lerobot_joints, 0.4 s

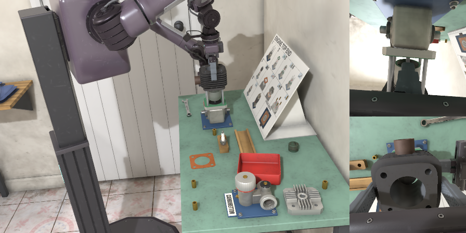R joints 113 8 -121 94 -62 20 19, 472 -12 213, -1 0 -100, 41 91 -1, 102. L joints 68 25 -113 54 -18 73 -144, 489 27 108, -39 -88 -26, 91 -41 0, 0. Torso joints 811. Base. Camera -161 -1216 755, 31 83 -47, 91 -41 -11
{"right_j1.pos": 112.6, "right_j2.pos": 8.4, "right_j3.pos": -120.8, "right_j4.pos": 94.1, "right_j5.pos": -61.5, "right_j6.pos": 20.3, "right_j7.pos": 18.8, "right_grip.pos": 93, "left_j1.pos": 68.3, "left_j2.pos": 25.2, "left_j3.pos": -113.1, "left_j4.pos": 54.1, "left_j5.pos": -18.1, "left_j6.pos": 73.4, "left_j7.pos": -144.4, "left_grip.pos": 0, "t1.pos": 810.9, "forward.pos": 0.0, "left.pos": 0.0, "turn_left.pos": 0.0}

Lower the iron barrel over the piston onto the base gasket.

{"right_j1.pos": 112.6, "right_j2.pos": 8.4, "right_j3.pos": -120.9, "right_j4.pos": 94.1, "right_j5.pos": -61.4, "right_j6.pos": 20.4, "right_j7.pos": 18.9, "right_grip.pos": 83, "left_j1.pos": 68.4, "left_j2.pos": 25.3, "left_j3.pos": -113.1, "left_j4.pos": 54.2, "left_j5.pos": -18.2, "left_j6.pos": 73.4, "left_j7.pos": -144.4, "left_grip.pos": 0, "t1.pos": 810.1, "forward.pos": 0.0, "left.pos": 0.0, "turn_left.pos": 0.0}
